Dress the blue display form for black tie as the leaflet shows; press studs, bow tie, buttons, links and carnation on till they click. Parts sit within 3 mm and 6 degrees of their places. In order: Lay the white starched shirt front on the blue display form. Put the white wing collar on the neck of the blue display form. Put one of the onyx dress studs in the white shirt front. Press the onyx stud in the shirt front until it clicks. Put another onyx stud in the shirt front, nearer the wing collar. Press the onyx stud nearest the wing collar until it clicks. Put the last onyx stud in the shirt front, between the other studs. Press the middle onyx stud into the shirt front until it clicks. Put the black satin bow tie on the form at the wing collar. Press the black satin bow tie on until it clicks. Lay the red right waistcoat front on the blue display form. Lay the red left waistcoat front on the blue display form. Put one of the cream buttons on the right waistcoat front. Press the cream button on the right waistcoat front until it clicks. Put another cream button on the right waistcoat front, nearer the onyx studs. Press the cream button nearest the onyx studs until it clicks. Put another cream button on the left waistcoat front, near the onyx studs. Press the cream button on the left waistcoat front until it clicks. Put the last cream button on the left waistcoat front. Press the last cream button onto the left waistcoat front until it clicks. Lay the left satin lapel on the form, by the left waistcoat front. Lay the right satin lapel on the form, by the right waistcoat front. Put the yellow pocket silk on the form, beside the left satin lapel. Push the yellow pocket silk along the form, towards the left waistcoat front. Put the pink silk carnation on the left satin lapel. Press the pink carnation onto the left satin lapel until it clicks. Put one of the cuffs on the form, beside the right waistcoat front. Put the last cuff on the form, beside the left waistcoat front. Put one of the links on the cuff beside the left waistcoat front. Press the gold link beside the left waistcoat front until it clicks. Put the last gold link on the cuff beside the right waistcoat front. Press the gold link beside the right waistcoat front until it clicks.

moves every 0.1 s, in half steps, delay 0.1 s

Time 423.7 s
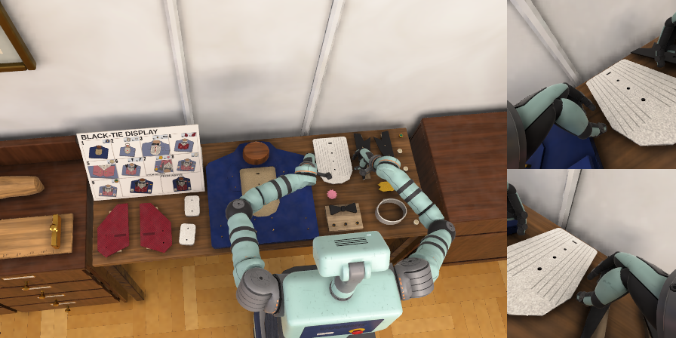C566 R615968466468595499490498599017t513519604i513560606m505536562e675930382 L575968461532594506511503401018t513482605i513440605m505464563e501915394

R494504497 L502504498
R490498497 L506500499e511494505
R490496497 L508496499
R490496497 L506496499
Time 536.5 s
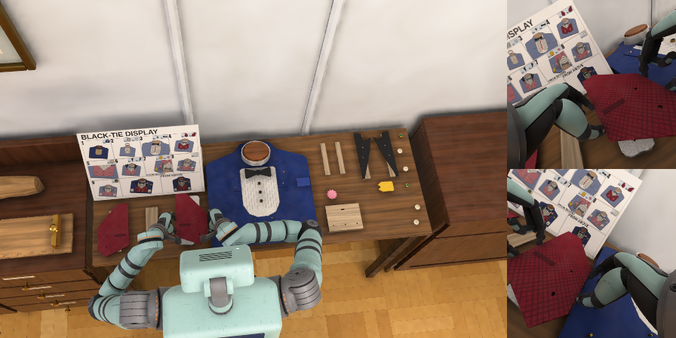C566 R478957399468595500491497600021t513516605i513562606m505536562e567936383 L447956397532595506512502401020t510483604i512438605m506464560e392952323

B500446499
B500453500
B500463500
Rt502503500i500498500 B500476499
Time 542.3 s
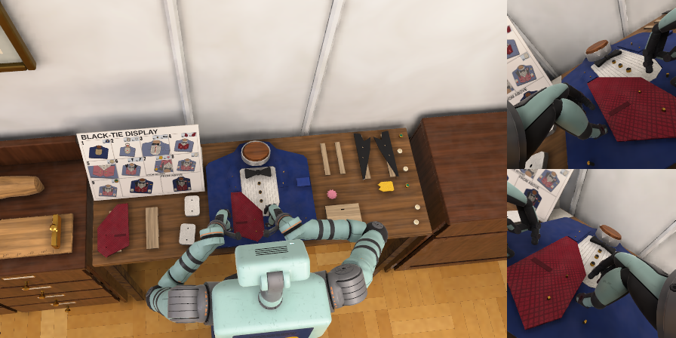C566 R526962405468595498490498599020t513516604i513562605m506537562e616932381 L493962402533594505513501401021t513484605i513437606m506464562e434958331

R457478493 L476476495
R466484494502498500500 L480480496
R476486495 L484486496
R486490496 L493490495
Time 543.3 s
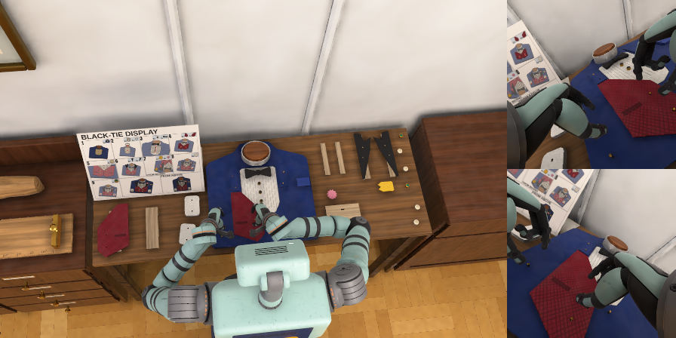C566 R515956404468595498489498599020t513516604i513562605m506537562e604934386 L487957401532594505513501401021t513484605i513437606m506464562e431956331

B500511500
B500521500
B500530500
B500539500
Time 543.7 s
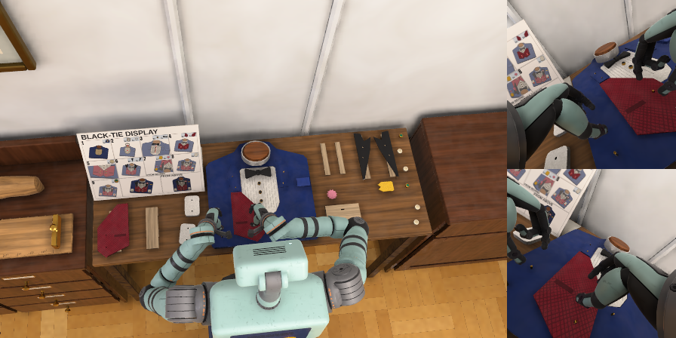C566 R513956404467594498489498599020t513516604i513562605m506537562e599934385 L485956401532595505513501401021t513484605i513437606m506464562e426956331

B500547501
B500554501
B500559500
B500563500
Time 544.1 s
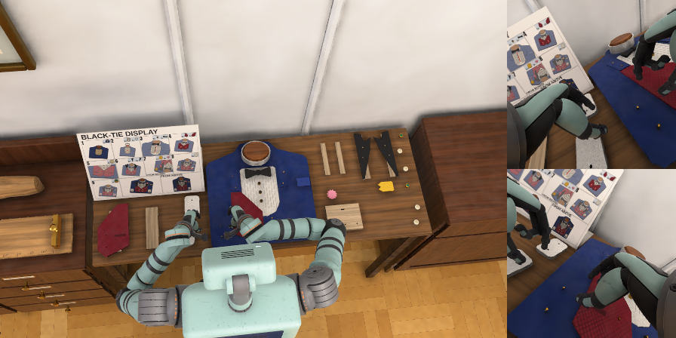C566 R493956402468595498488498599020t513516604i513562605m506537562e579934384 L465957399532594505513501401021t513484605i513437606m506464562e406956329

B500566501
B500567501
B500567500
B500566500
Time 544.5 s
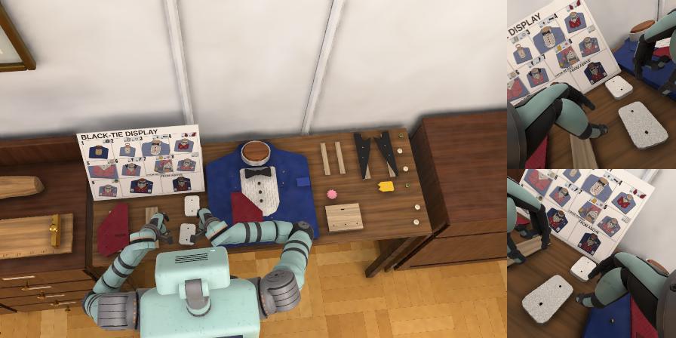C566 R465956399468595498488498599020t513516604i513562605m506537562e551934381 L437957396532594505513501401021t513484605i513437606m506464562e378956326

B500562501
B500557501
B500552500
B500545500
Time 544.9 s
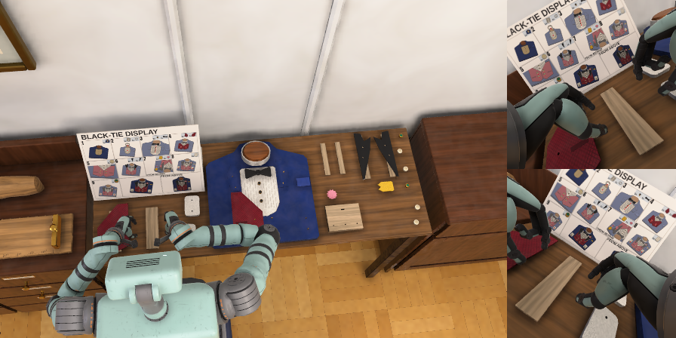C566 R433956396468595498488498599020t513516604i513562605m506537562e523934378 L405957392533594505514501401021t513484605i513437606m506464562e350956323

B500536500
B500527500
B500518500
B500508500
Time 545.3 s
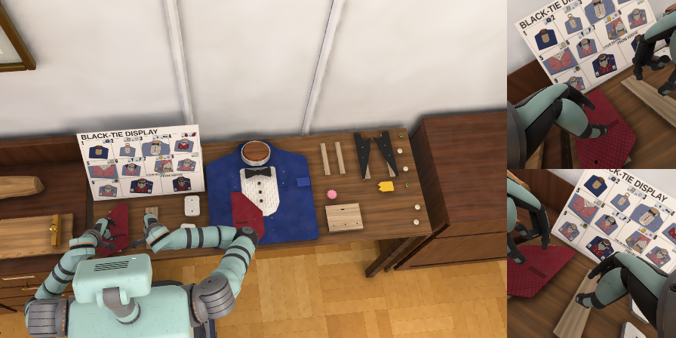C566 R416956394468595498488498599020t513516604i513562605m506537562e507934376 L388957390533594505514501401021t513484605i513437606m506464562e334956321

hold
hold
hold
hold
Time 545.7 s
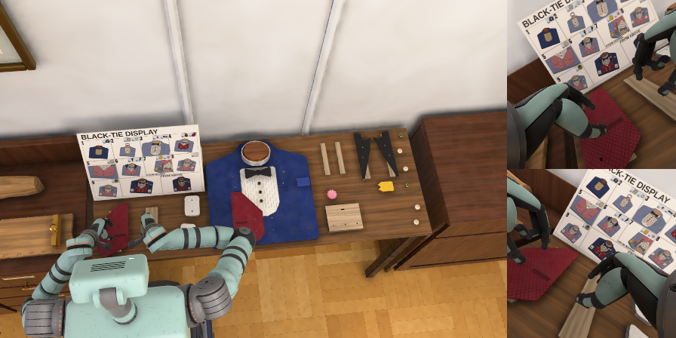C566 R415956394468595498488498599020t513516604i513562605m506537562e505934376 L388957390532594505514501401021t513484605i513437606m506464562e332956321

hold
hold
hold
hold
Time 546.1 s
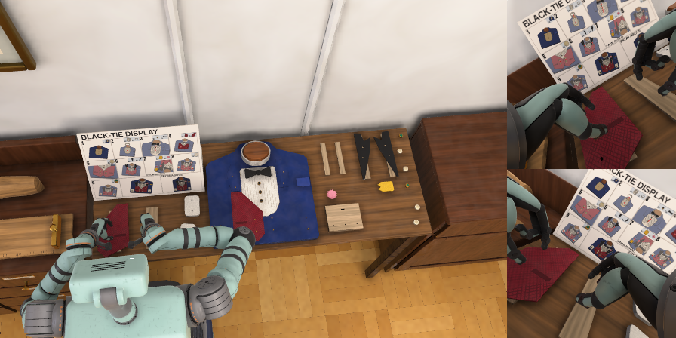C566 R415956394468595498488498599020t513516604i513562605m506537562e504934376 L387957390533594505514501401021t513484605i513437606m506464562e332956321

R492504497 L490502497
R480512496 L476508495
R470518494 L465512494
R466522494 L459516493502500500500
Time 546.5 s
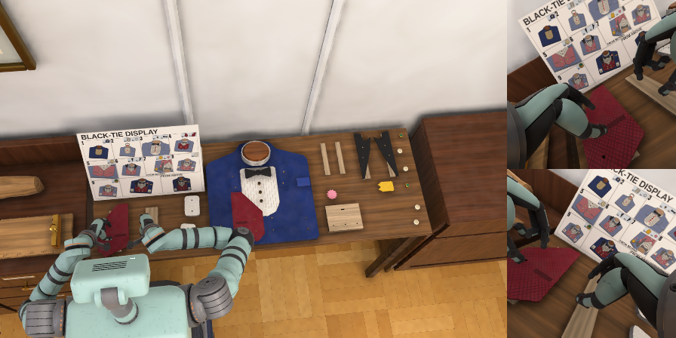C566 R413958393468595498488498599020t513516604i513562605m506537562e502935376 L385958390532594505514501401021t513484605i513437606m506464562e329956318

R468520494 L457518493
R472516497 L459516493
R478514497 L465514494
R486510496 L470514494
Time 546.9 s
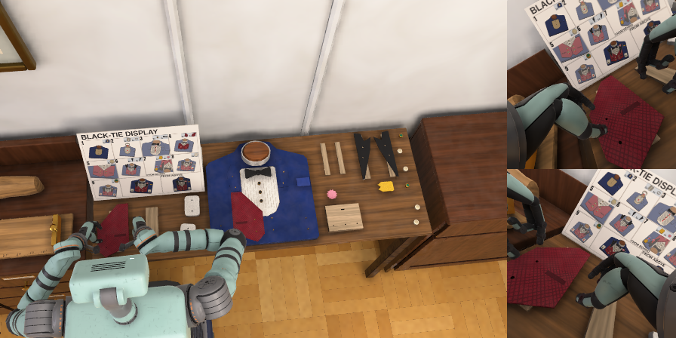C566 R407963393468595498488498599020t513516604i513562605m506537562e496938375 L376961389532594506513502401021t513484605i513437606m506464562e322953310

R492504497 L476510495502500502500
L482506496
L490502497
L496498498
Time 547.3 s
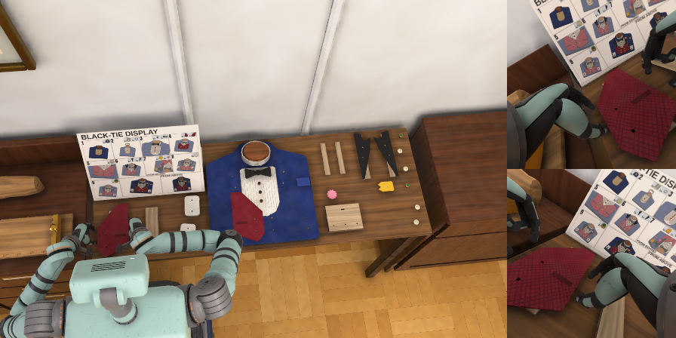C566 R404965393468595498488498599020t513516604i513562605m506537562e494939375 L369965388532595507513503401021t513484605i513437606m506464562e319951305

R502498498
hold
hold
hold
R500504498500500502500 L502506498
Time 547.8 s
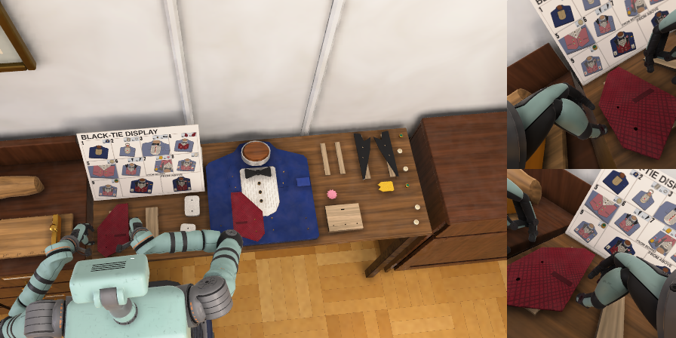C566 R404965393468595498488498599020t513516604i513562605m506537562e494939375 L369965388532595507513503401021t513484605i513437606m506464562e319951304

R500514496 L502514498500500498500
R500516496 L502516498
R500516498e504498500 L500516498
R500514498 L500514498
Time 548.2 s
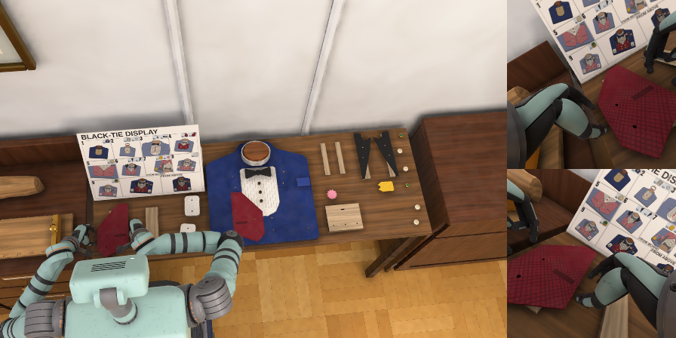C566 R403968392467594498488498599020t513516604i513562605m506537562e494940374 L369968388533594507513502401021t513484605i513437606m506464562e319951303

R502508498 L502510500
R498504498 L506504501
R494500497 L510498499
R492498497 L510496499
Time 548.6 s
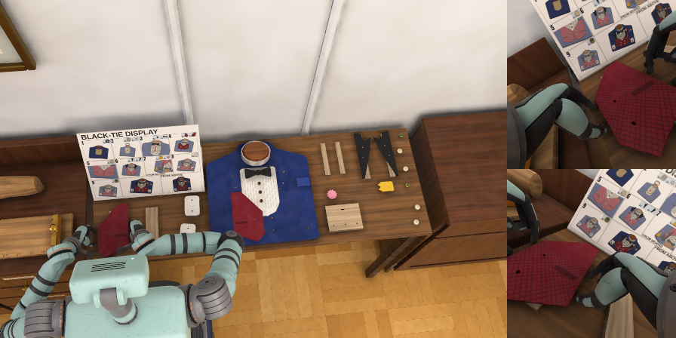C566 R403970392467594498488498599020t513516604i513562605m506537562e495940374 L369971388533594507513502401021t513484605i513437606m506464562e320952302

R492496497 L510496499
R494496497 L508498499
R494496497 L508498499t501499500
Rt502500500i500500501
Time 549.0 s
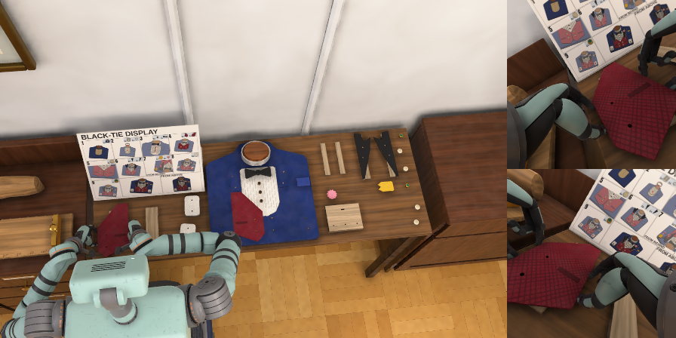C566 R401970392467594498488498599020t511516604i512562605m506537562e493940374 L371971388532594507513503401021t511484605i512437606m506464562e321952302

Rt503500500 Lt503499499i501501499
Rt504500500i501500501
hold
L506494499t504500500
R497488496t505500501 L506488497t503498500i501502500
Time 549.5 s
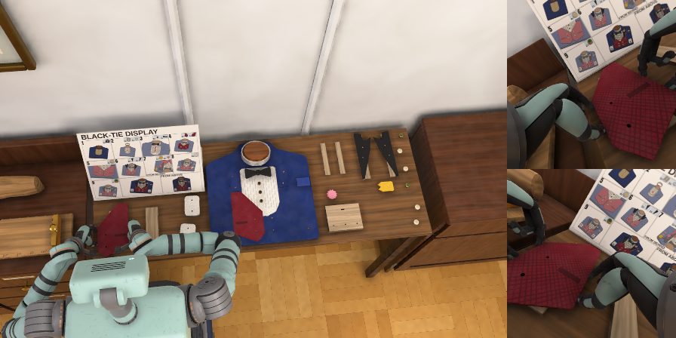C566 R401970392467595498488498599021t511517604i512563606m506537562e493940374 L371971389532594507514502401021t511483604i512437605m506464562e321952303

R499478496i502499500 L506478497t502498500m500500499
R500470496t506499501 L510470499m500500498
R504464499 L514466500
R512464499e507490511 L520464500
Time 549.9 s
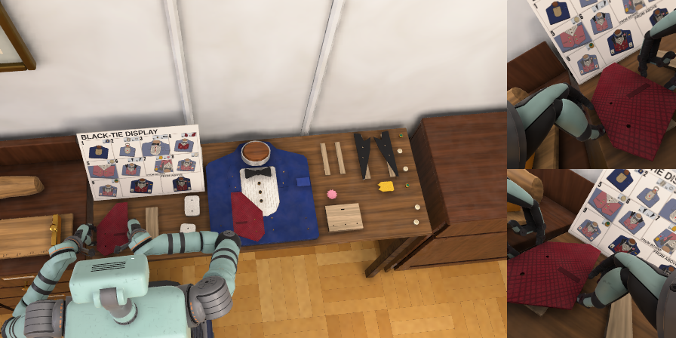C566 R402967392467594498488498599021t511516605i512562606m506537562e492940374 L371967389532595507514503401020t510483604i512437605m506464561e321952304

R518466500t505500500e511488509 L526466501
R518468498i501500499e511490505 L528468503500502500500
R516472498500502500500t505501499e509492505 L526472501
R512476499 L522476499
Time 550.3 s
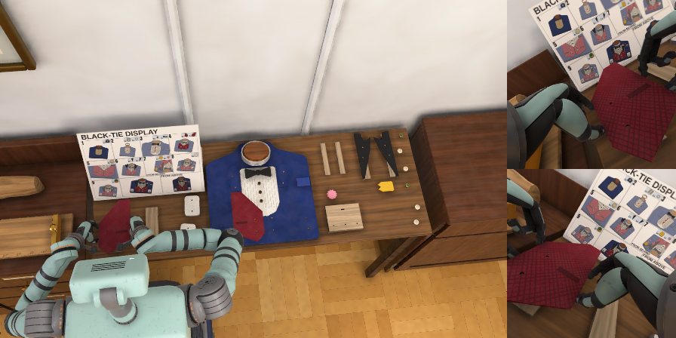C566 R405961393467594498488498599021t512516605i513562606m506537562e495938376 L374961389532594507514503401020t510483604i512437605m506464560e322953311

R508480499i501500500 L518480500
L512488499
R500494496t502503500i501498500
R499496496t501507500i501494500m500500498
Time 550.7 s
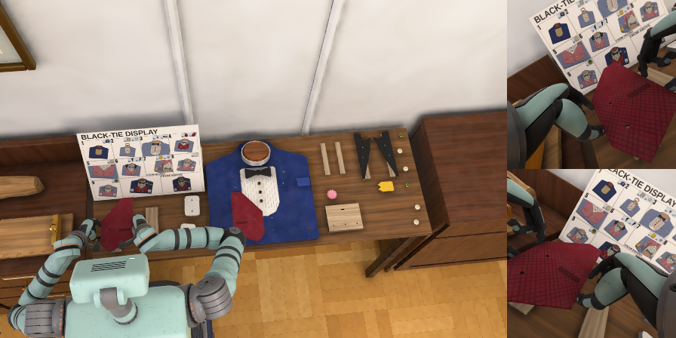C566 R408957393468595499489498599021t512516604i513562605m506537562e496937376 L377957390532595507513503401020t509483604i512437605m506464560e324953315

Rt501509499i501492499m500500497
Rt502509499i501491499
Rt502506499i501494499m500500497 B500496500
Rt502502500i501497500m500500497 B500489500
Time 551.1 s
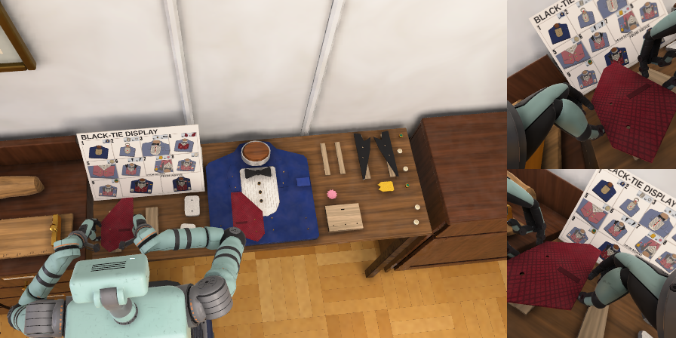C566 R408957393468595499490498599015t511521604i512559605m506537560e496937376 L377957390532595507513503401020t510483604i512437605m506464560e324953315

Rt502499500i501499500 B500482500
Ri501500500 B500474500
Rt502498500i501500500 B500466500
Ri501501500m500500501 B500460500
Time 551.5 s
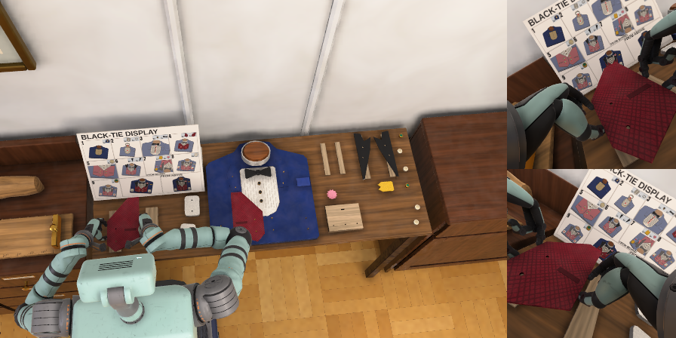C566 R413957394468595499490498599015t511520604i512559605m506537557e504937377 L383957390532594507513503401020t510483604i512437605m506464560e331953316

Rm500500502 B500454500
Rt502499500m500500503 B500448500
Rt502498501 B500443500
B500439500
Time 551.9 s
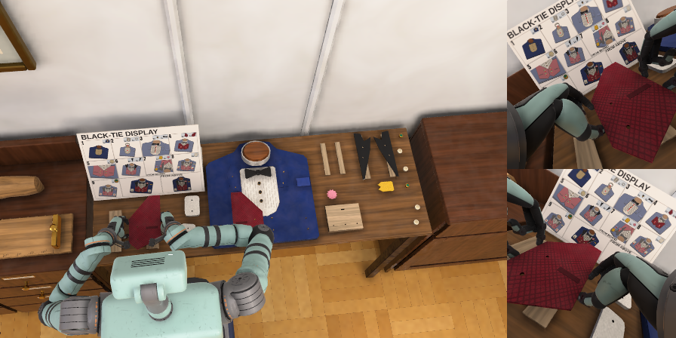C566 R435957396468595499490498599017t511519604i512561605m506536558e524937379 L405957393532594507513503401020t510483604i512437605m506464560e351953318

Ri501500501m500500501 B500435500
B500432499
Rm500500501 B499430499
B499430500
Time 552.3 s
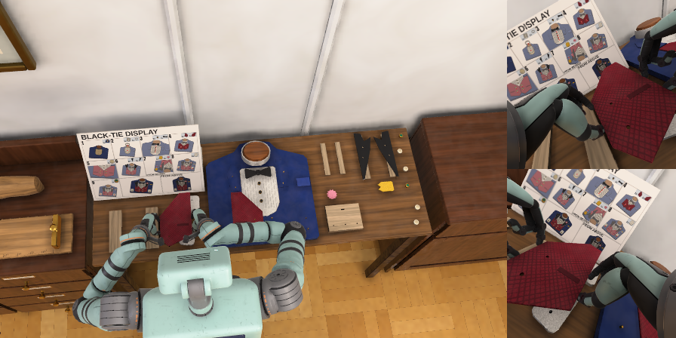C566 R460957399468595499490498599017t511519604i512561605m506536560e552937382 L429957395532595507513503401020t510483604i512437605m506464560e380953321

B500430500
B500431500
B500433500
B500435500
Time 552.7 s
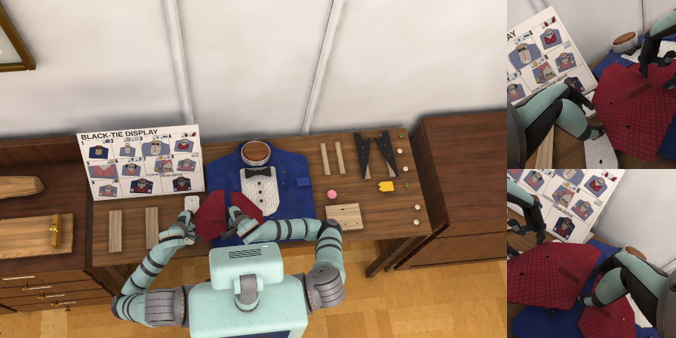C566 R495957402467595499490498599017t511519604i512561605m506536560e583937385 L464956399532595507513503401020t510483604i512437605m506464560e410953324

B500438500
B500442500
B500448500
B500453499
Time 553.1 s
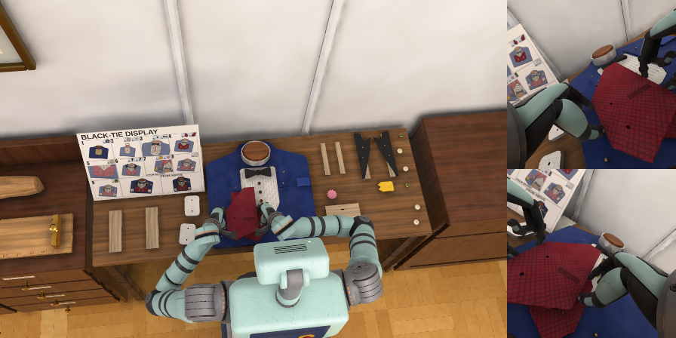C566 R519957405467595499490498599017t511519604i512561605m506536560e610937388 L489956401532595507513503401020t510483604i512437605m506464560e438953327

B500459499
B500466500
B500473500
B500481500
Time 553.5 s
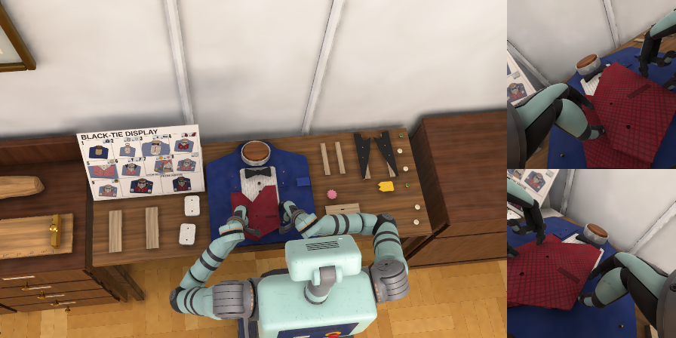C566 R540957407467594499490498599017t511519604i512561605m506536560e629937390 L509956404532595507513503401020t510483604i512437605m506464560e456953329

B500489500
hold
hold
hold
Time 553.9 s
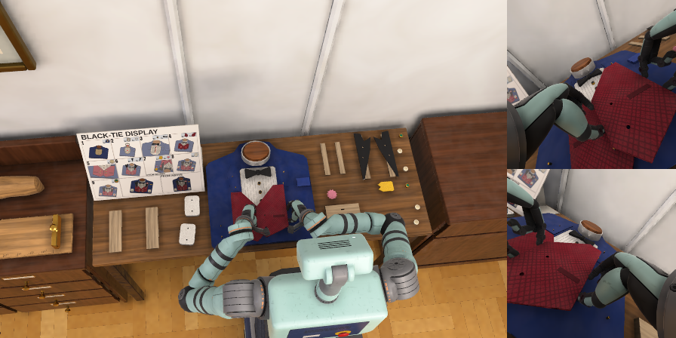C566 R547957408467594499490498599017t511519604i512561605m506536560e634937390 L516956404532595507513503401020t510483604i512437605m506464560e462953330

hold
hold
hold
R504500497 L512502499
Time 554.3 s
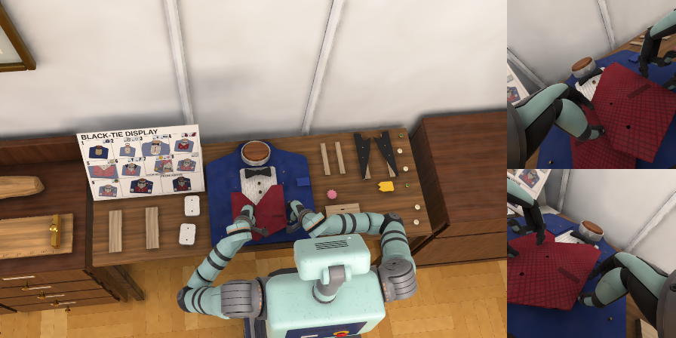C566 R546957407468595499490498599017t511519604i512561605m506536560e634937390 L516957404532595507513503401020t510483604i512437605m506464560e462953330

R510506497 L518508500
R516512500 L524510501500502500500
R522514501500500502500 L528512501
R522512499 L530514502
